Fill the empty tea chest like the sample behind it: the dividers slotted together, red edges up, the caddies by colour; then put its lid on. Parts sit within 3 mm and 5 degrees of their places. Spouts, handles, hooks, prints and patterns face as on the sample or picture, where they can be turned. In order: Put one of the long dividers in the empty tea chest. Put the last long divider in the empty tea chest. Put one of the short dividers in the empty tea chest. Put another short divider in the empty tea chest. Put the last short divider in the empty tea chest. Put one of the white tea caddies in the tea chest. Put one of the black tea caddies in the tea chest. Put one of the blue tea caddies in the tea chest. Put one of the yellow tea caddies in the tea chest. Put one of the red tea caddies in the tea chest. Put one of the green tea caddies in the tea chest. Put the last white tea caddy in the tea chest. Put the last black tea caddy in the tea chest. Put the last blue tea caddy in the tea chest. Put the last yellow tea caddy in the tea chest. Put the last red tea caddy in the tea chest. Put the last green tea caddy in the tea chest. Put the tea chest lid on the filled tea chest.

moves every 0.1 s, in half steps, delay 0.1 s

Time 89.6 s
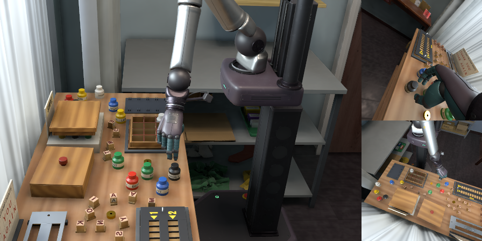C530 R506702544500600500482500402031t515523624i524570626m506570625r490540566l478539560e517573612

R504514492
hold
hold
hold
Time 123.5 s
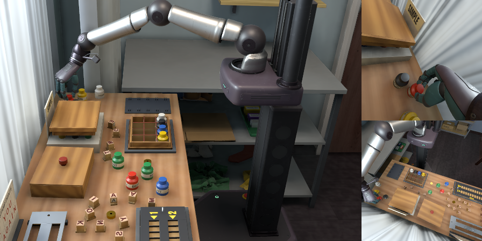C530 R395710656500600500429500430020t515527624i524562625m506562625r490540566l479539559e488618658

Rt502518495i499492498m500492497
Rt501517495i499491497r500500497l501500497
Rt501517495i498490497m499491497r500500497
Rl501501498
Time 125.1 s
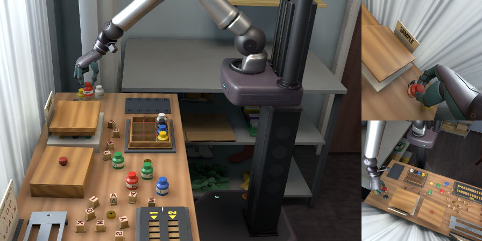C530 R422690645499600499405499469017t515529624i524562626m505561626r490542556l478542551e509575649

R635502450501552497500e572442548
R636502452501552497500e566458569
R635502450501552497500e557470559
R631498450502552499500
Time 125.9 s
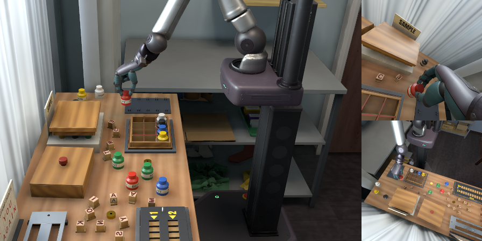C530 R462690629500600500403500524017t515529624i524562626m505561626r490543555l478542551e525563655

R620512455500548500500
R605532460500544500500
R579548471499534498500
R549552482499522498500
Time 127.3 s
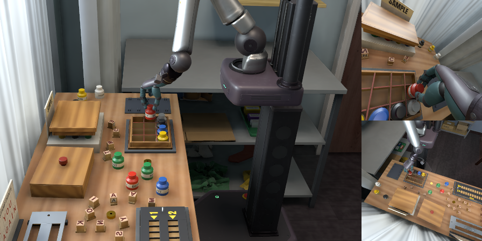C530 R481700622500600502413499549017t515529624i524562626m505561626r490543555l478542551e515569646

R501526502
R501530502
R503534501
R503534501
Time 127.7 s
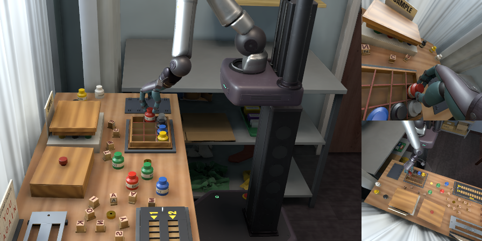C530 R481704622499600504412498547017t515529624i524562626m505561626r490543555l478542551e511573646

R503530501
R501522502
R501512502
hold
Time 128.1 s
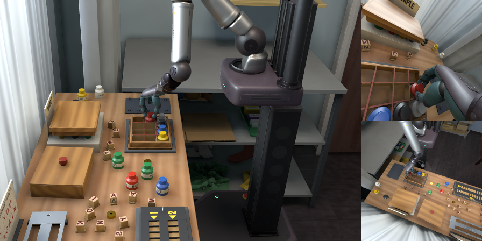C530 R481708622499600504412498547017t515529624i524562626m505561626r490543555l478542551e507577645

R503502501
hold
hold
hold
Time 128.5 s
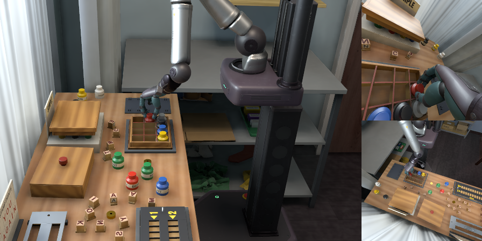C530 R481709622499600504412498547018t515529624i524562626m505562626r490543555l478542551e507577645

hold
Rt500509498i499495499m500496498
Rt500499500i500499500m500499500
Rt500498500i500502500m500502500
Rt500496500i500504500m500504500
Rt500494500i500509500m500509500r500499502l500499501
Rm500508500r500498506l501497503
Rt500499500i500504500m501504500r500499504l501498506
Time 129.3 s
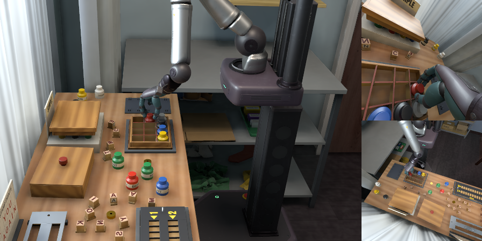C530 R481709622499600504412498547030t515523624i524569626m506568626r490542557l478541551e507577645

Rr500499503l500500504
R501490502i500499499r500499505l500500503
R500476500
R495460485500496500500r500500504l500500502
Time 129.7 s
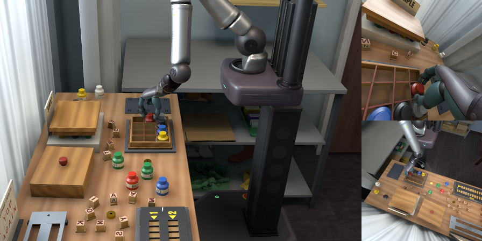C530 R481708622499600504412498547032t515523624i524570625m506570626r490540563l478540557e508576645

R485450454498488501500l501500502
R474452420498478501500
R465466391498468501500
R460480376497464499500l500499501
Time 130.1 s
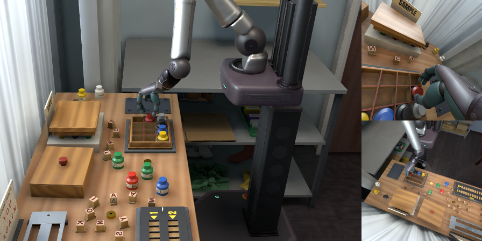C530 R478702615499600503409498541032t515523624i524570625m506570626r490540566l479540559e512572642

R458490369497462499500e479520461
R457496367497462499500e473528460
R459498366497462499500e470532459
R457498365497462499500e469534457
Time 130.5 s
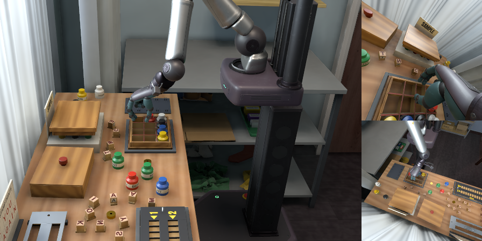C530 R472700595499600502402499522032t515523624i524570625m506570626r490540566l478539559e509575636

R457498365497460499500e471536457
R457498365498460501500e471538457
R457498367496460501500
R460500374496464501500
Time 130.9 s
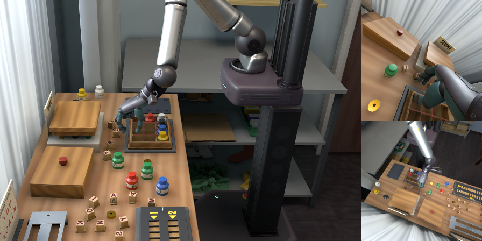C530 R465700574500600502400500502032t515523624i524570625m506570626r490540566l478539560e504581629

R464506388497470499500
R472512412497476499500
R482522445
R491522473498492501500
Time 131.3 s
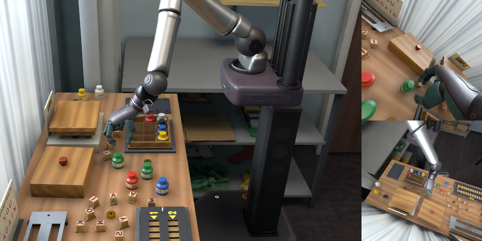C530 R460702557500600501401501486032t515523624i524570625m506570626r490540566l478539560e501587623

R497516490
hold
hold
hold
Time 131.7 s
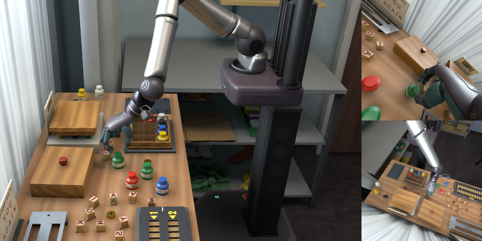C530 R459704554500600500401500483032t515523624i524570625m506570626r490540566l478539560e500589622

hold
R503504503
R503510503
R503520503
R501526504
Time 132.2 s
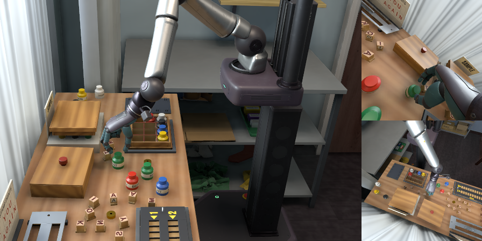C530 R459705554500600500401500483032t515523624i524570625m506570626r490540566l478539560e499590621

R501526502
R501522502
R501514502
hold
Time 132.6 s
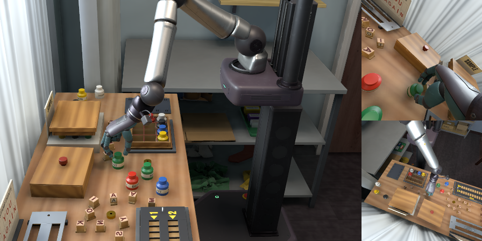C530 R459709554500600500401500483032t515523624i524570625m506570626r490540566l478539560e498592620

hold
hold
hold
Rt500505500i500496500m500494499
hold
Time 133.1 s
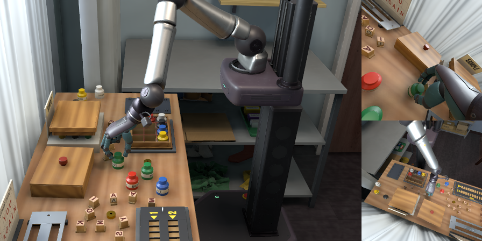C530 R459710554500600500401500483030t515524624i524569625m506569626r490540566l478539560e498593620

Rt500505500i500496500m500494500
Rt500504500i500496500m500495500
Rt500504500m500495500
Rt500499500i500496501m500501500
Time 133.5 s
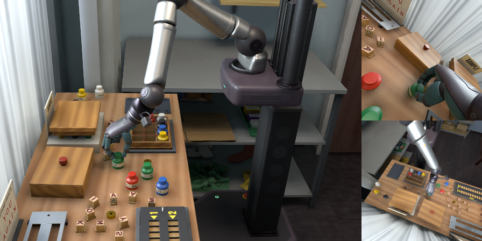C530 R459710554500600500401500483021t515528625i524564625m507563626r490540566l478539560e498592620

Ri500496500
Rt500503499i500500499m500498499
Rt501510498i499499499m500494499r500500499l501500499
Rt501514497i499497499m499493498r500500497l501501497
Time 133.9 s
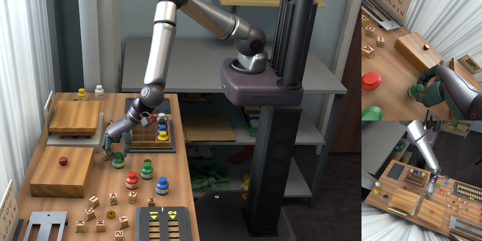C530 R459710554500600500401500483020t515528624i524563625m507563626r490540566l478539559e498593620

Rt501513497i499495499
Rt501513497i499494498m500493497r500500497l501500497
R503490503r500500497l501500498
R503474503l500500498
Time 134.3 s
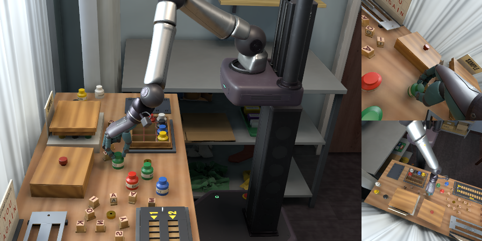C530 R459710554500600500401500483018t515529625i523563625m507563626r490540562l479539556e498592620

R507448515498506501500t501514496m499493497r500500497l500500498
R515424533498514501500m499492497l500500498e529444533
R529418564500524500500r500501497l500501498e539430544
R541432594500532500500i499494498l500501498e544428551
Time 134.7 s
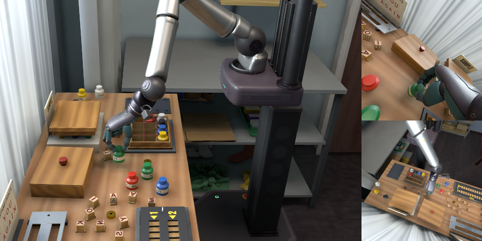C530 R460701558500600499401500489018t515530624i523563625m506563625r490540559l479540553e502585624

R551454620500538500500t501515496r500501498e546432550
R557476633500540500500t501517495i499493498m500491496r500501499l500501499e543442549
R561488638500542500500i499492498r500501499l500501499e540450546
R560496640502542499500r500501499l500501499e539456544
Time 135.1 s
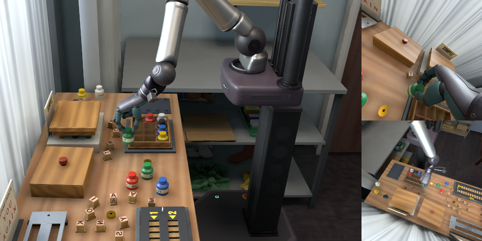C530 R468695576499600499400500509018t515530624i523563625m506562625r490541557l478541551e509575632

R560498640502542499500r500501499e539460542
R560498640502542499500r499501499e539464542
R558500635500540500500
R554504623500536500500
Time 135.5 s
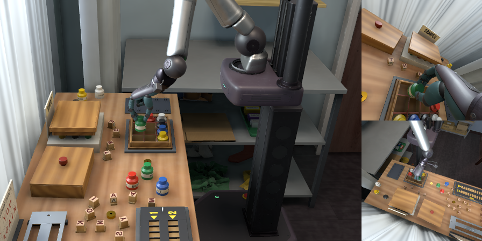C530 R477695597499600500405500531018t515530624i524562625m506562625r490542556l478542551e515569639

R542512598500528500500
R530522566501518497500
R518524536
R509518516
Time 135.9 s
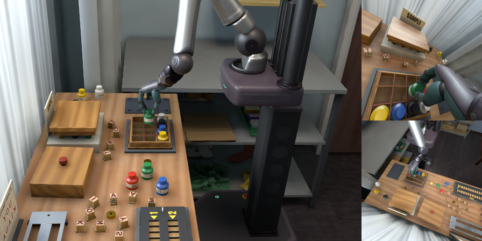C530 R482698610500600500409500542018t515530624i524562625m506562625r489542556l478542551e516568642

R504508507500502500500
R503502501
hold
hold
hold
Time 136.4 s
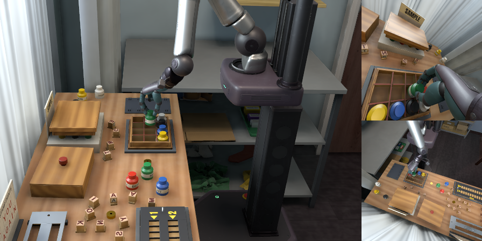C530 R482699610500600500410500543018t515530624i524562625m506562625r489542556l478542551e515569642

R501502502
R499506503500498500500
R499512503t500517495r500501500
R500516500
R503524501
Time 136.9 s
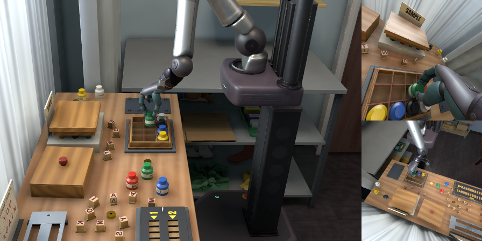C530 R482700611500600500409500542018t515530624i524562625m506563625r490543556l478542551e513570642

R503530501
R503534501
R501534502
R501530502
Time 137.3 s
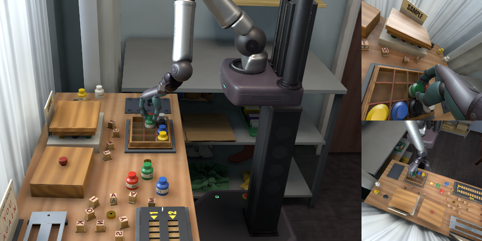C530 R482705610500600500409500542018t515530624i524562625m506563625r490543556l478542551e509575640

R503522501
R503514501
hold
hold
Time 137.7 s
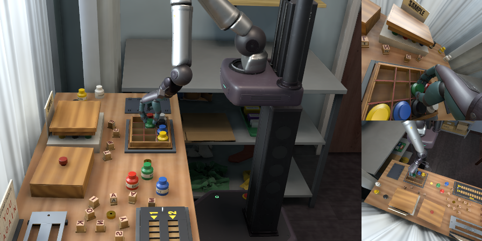C530 R482708610500600500409500542018t515530624i524562625m506563625r490543556l478542551e506578640

hold
Rt501513496i499495498m500493497
Rt500504499i500498499m500497499
R501498502t500499500i500501500m500501500
Rt500497500i500503500m500503500
Rt500495500i500505500m500505500
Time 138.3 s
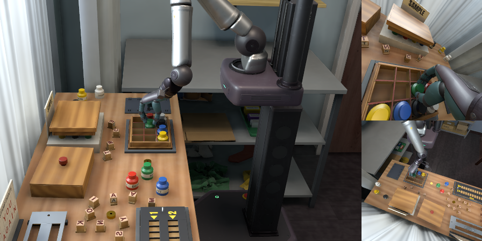C530 R482708610500600500409500542021t515528625i524563625m506564626r490543556l478542551e506578640

Rt500494500i500507500m500507500r500498503l501498504
Rt500497500i500505501m500505500r501497504l500499503
Rm500502500r500500505l501498506
R501496502r500499503l500499503
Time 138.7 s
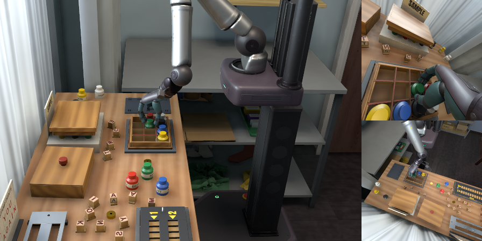C530 R482708610500600500409500542033t514523625i524570626m507570625r490541559l478540554e506578640

R501482504r500500502l500500503
R497464509500498500500r500500502l500500502
R476452535500494500500r500501503
R449452565500490500500r500500502l501500502
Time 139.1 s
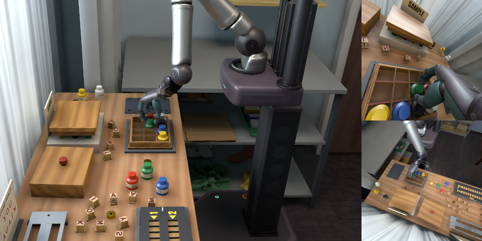C530 R481706611500600500409500542033t514523625i524571626m507570625r490541563l478539558e510574641

R425464593500484500500r500500502
R410478611500482500500l501500501
R404488619500480500500r500499501
R403494624500480500500r500499501
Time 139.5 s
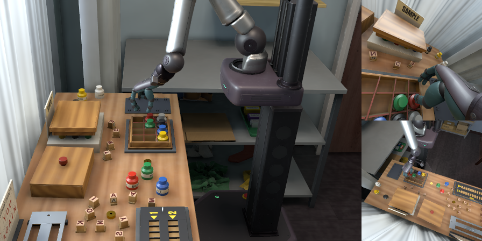C530 R470701624500600500406500535033t514523625i524571626m507570625r490541565l479539559e516569652

R404496625501478502500
R404498625501478502500
R403498624501478502500
R401498624500478500500
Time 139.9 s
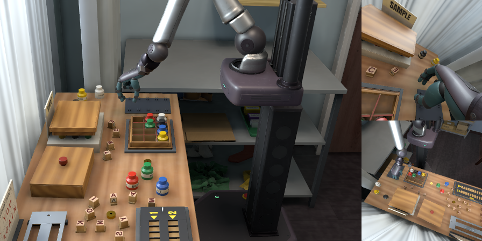C530 R455700642500600500403500524032t514523625i524571626m507570625r490540566l479539560e517571662

R401498624500478500500
R401496624501478502500
R402498622501480502500
R404498619499480503500
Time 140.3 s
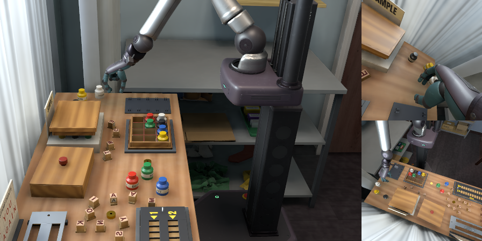C530 R439700661501600500401501512032t514523625i524571626m507570625r490540566l479539560e515576668

R410500611501482502500e461550517
R420504599501484502500e462552520
R443516571501488502500
R466524545
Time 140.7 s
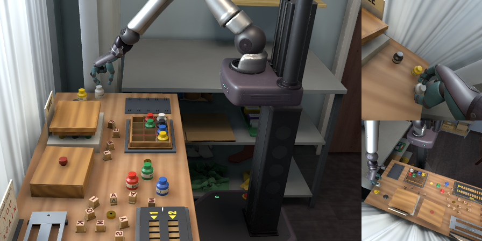C530 R425701678500600500400500503032t514523625i524571626m507570625r490540566l479539560e509583670

R486522521
hold
R499504503
hold
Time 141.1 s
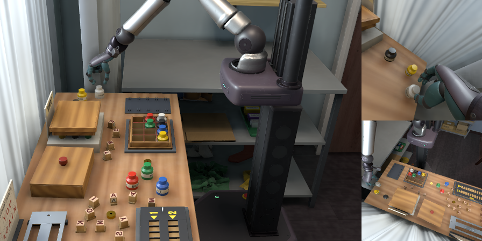C530 R422704682500600500400500500032t514523625i524571626m507570625r490540566l479539560e508586673

hold
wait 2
R502508499
R502516499497500499500
R502524499
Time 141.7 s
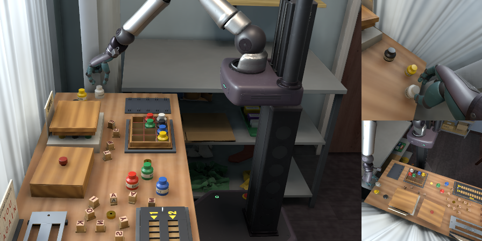C530 R422704682499600501400499501032t514523625i524571626m507570625r490540566l479539560e508587673

R502528499
R502528499
R502524499
hold
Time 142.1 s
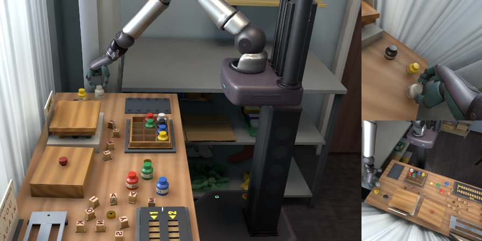C530 R422708681500600500400500501032t514523625i524571626m507570625r490540566l479539560e506590675

R503508501
hold
hold
hold
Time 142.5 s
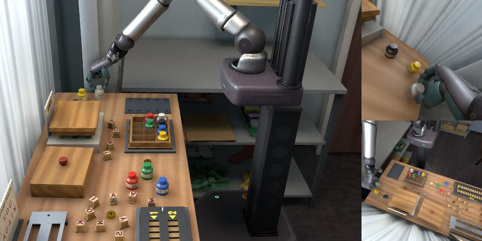C530 R422710682500600500400500501032t514523625i524571626m507570625r490540566l479539560e506591676

Rt501506500i500493500m500495500
hold
Rt500505500i500493500m500494500
Rt500505500i500493500m500494500
Rt500500499i500497500m500494500
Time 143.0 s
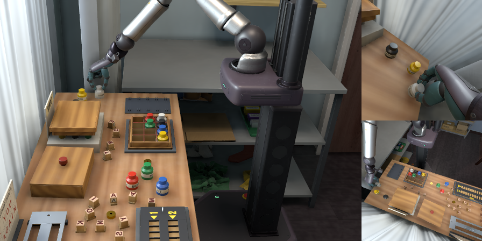C530 R422710682500600500400500501020t515528625i524563626m507564626r490540566l479539560e506591676

Rt500504499i499496499m500498499
Rt501511497i499495498m499497498r500500498l500500498
Rt502519495i499492497m499495497r500500497
Rt502519494i499491497m500493497r500500497l501500497
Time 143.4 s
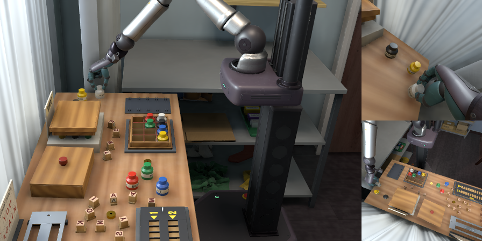C530 R422710682500600500400500501018t515529624i524562626m506563625r490540564l479539558e506591676

Rt502518495i498490497m500492497r500500497
R502490499r500500497l501500498
R502472499r500500497l500500498
R508446493500496500500r500500497l500500498
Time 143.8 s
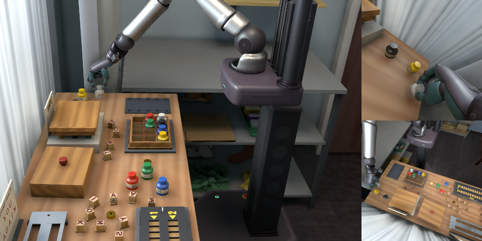C530 R422709681500600500400500501018t515529624i524562626m506563625r490540561l479539555e506590675

R517414482500492500500
R533400458500486500500r500501497l500501498e544422461
R553404428500480500500e557418467
R571428406500476500500e563426482
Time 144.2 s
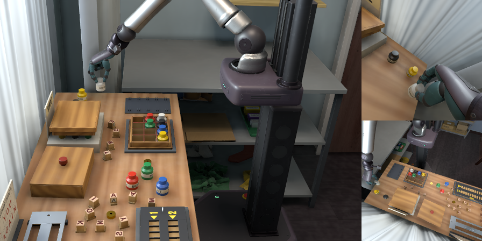C530 R426696677500600500400500495018t515530624i524562626m506563625r490541558l479540553e512580670

R583452392500472500500r499501499l500501498e561438493
R588472381499472498500e556452505
R589486379499472498500e550464511
R591494376499472498500r500502499e543474516
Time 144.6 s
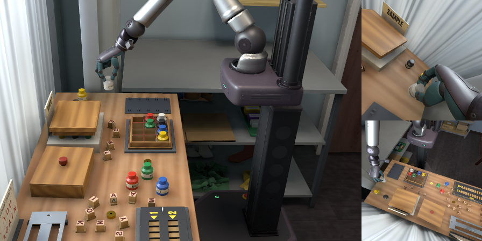C530 R438690660500600500402500481018t515530624i524562626m506563625r490541557l478541551e522571670

R592498376500470500500e537482517
R593498378498470501500e533486517
R593498378498470501500e525490513
R593498378498472501500e518492509
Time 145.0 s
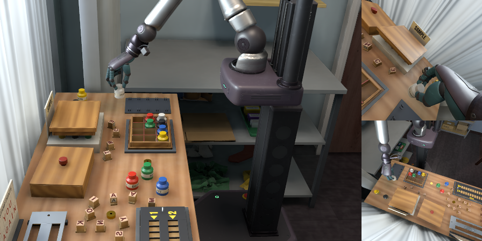C530 R452690641500600500406500466018t515530624i524562626m506563625r490543556l478541551e527568673

R592498376500472500500e509494503
R592498376500472500500e503496497
R591498378500472500500e497498490
R593500378500472500500
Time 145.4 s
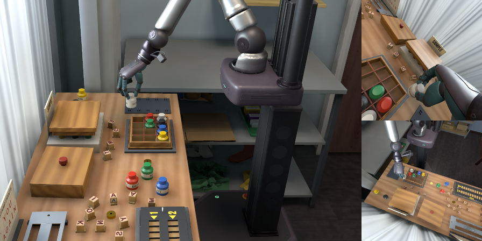C530 R466690622500600500412500452017t515530624i524562626m506563625r490543556l478541551e528567673

R593500378500472500500
R585512386500474500500
R573532405500478500500
R554546432499482498500e434554504
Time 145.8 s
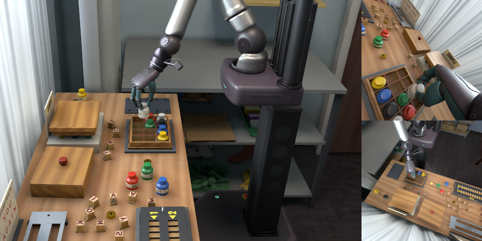C530 R479692604499600501419500441017t515530624i524562626m506563625r490543556l478541551e524569670

R533550460e437558512
R517538480e456548512
R508524493498498501500e474530510
Re487516506
